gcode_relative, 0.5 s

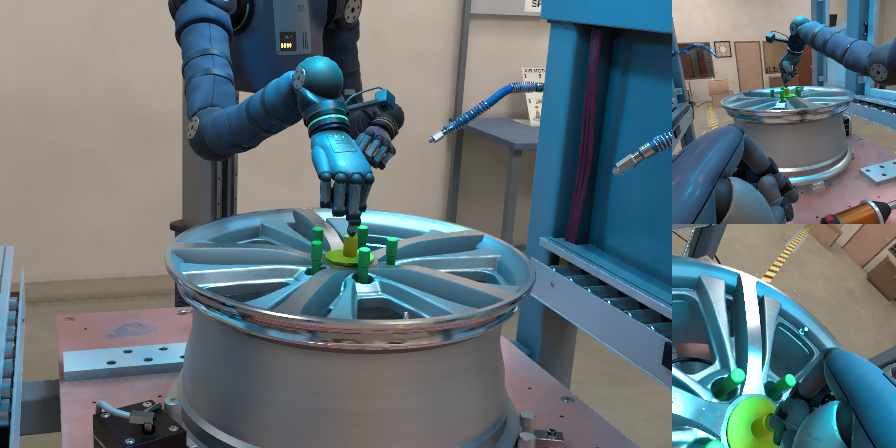R 629 -523 308, 2 -1 -100, 84 -54 2, 0, tips 22 44 80, 18 45 123, 6 43 74, -10 40 66, -22 38 60. L 302 -31 269, -14 -71 -69, -71 56 -43, 0, tips 21 -44 80, 17 -47 124, 6 -44 74, -10 -40 66, -22 -39 60. Base. Camera 1280 -1536 648, -54 80 -27, 82 57 5

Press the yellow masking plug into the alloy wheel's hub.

T1 G91 G1 X-3.4 Y-9.8 Z25.7
T1 M100 (index) -0.3 0.1 0.5
